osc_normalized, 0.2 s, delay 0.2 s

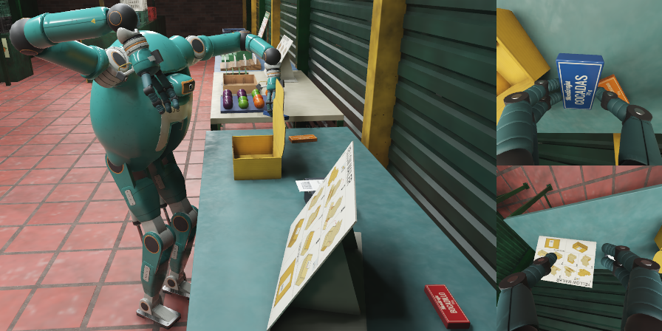R 464 -485 1134, 47 1 -88, -33 93 -17, 67, tips 0 -43 146, 12 41 147, -12 41 147. L 412 312 916, 21 -22 -95, -1 97 -23, 47, tips 0 31 145, 12 -33 146, -12 -33 146. Base. Camera 1156 -1346 1410, -44 82 -37, 88 47 -1

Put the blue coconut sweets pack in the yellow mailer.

[0.000, 0.000, 0.000, 0.000, 0.000, 0.000, -0.07, 0.000, 0.000, 0.000, 0.000, 0.000, 0.000, 0.000, 0.000, 0.000, -0.083, -0.244, 0.009, -0.029, 0.051, 0.110, 0.49, 0.000, 0.000, 0.000, 0.000, 0.000, 0.000, 0.000, 0.000, 0.000, 0.000, 0.000, 0.000]
